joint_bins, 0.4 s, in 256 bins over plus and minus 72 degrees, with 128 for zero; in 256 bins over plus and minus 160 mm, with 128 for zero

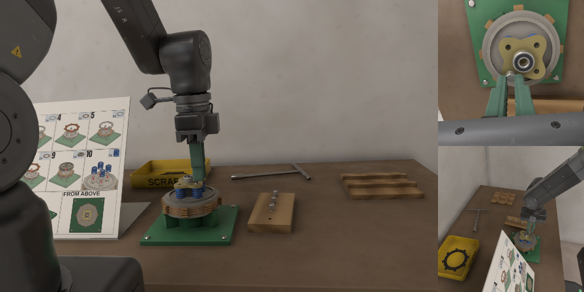R joints 13 35 107 0 38 -104, 423 -148 936, 0 0 -100, 100 2 0, 8. Torso joints 512. Base. Camera -218 -307 1128, 96 17 -21, 16 -98 -8

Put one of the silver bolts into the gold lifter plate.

128 129 128 128 127 128 0 128 128 128 128
